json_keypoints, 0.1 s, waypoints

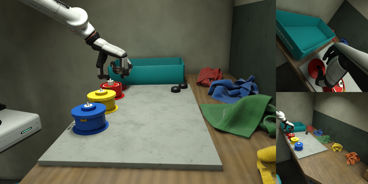R 417 421 857, 0 -1 -100, 79 61 0, 28, tips 23 32 154, 23 101 156, 9 62 105, -14 57 94, -30 55 84. Base. Camera 898 -397 1095, -40 87 -30, 92 40 -5
{"arm": {"points": [416.6, 421.8, 977.3, 398.0, 406.2, 857.3, 436.2, 435.6, 857.3], "thumb": [22.8, 32.0, 154.1], "index": [23.4, 100.7, 155.9], "middle": [9.0, 62.1, 105.5], "ring": [-13.9, 56.9, 93.6], "little": [-30.0, 55.2, 84.3]}, "base": [0.0, 0.0, 0.000]}

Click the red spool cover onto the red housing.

{"arm": {"points": [417.0, 421.1, 976.4, 397.9, 406.4, 856.4, 436.6, 435.1, 856.4], "thumb": [22.7, 31.9, 154.1], "index": [23.4, 100.7, 155.8], "middle": [9.0, 62.2, 104.9], "ring": [-14.0, 57.1, 93.3], "little": [-30.1, 55.6, 83.9]}, "base": [-0.2, -0.3, 0.000]}
